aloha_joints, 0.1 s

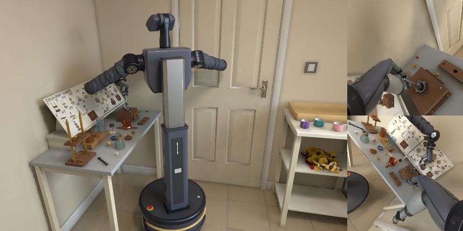R joints 61 60 -71 133 82 -58 -11, 360 -110 1047, 0 0 -100, 18 98 0, 96, tips 15 -12 123, 21 106 124, 4 106 125, -13 107 122, -28 104 102. L joints 33 55 -40 105 70 -59 -13, 519 241 970, 0 -1 -100, -70 72 -1, 0, tips 16 -36 125, 16 -54 126, 6 -45 63, -10 -43 56, -22 -42 51. Torso joints 805. Base. Camera -1478 403 1541, 89 -26 -36, -29 -96 -3
[0.574, 0.962, -0.703, 1.825, 1.216, -1.025, -0.227, 0.00, 0.016, -0.036, 0.125, 0.016, -0.054, 0.126, 0.006, -0.045, 0.063, -0.010, -0.043, 0.056, -0.022, -0.042, 0.051, 1.060, 1.042, -1.239, 2.320, 1.427, -1.019, -0.197, 1.00, 0.015, -0.012, 0.123, 0.021, 0.106, 0.124, 0.004, 0.106, 0.125, -0.013, 0.107, 0.122, -0.028, 0.104, 0.102, 0.805, 0.000, 0.000, 0.000]

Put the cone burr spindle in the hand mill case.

[0.575, 0.961, -0.703, 1.825, 1.216, -1.026, -0.227, 0.00, 0.017, -0.047, 0.121, 0.018, -0.044, 0.122, 0.006, -0.045, 0.063, -0.010, -0.043, 0.056, -0.021, -0.041, 0.051, 1.060, 1.042, -1.239, 2.320, 1.427, -1.019, -0.197, 1.00, 0.015, -0.012, 0.123, 0.021, 0.106, 0.124, 0.004, 0.106, 0.125, -0.013, 0.107, 0.122, -0.028, 0.104, 0.102, 0.805, 0.000, 0.000, 0.000]
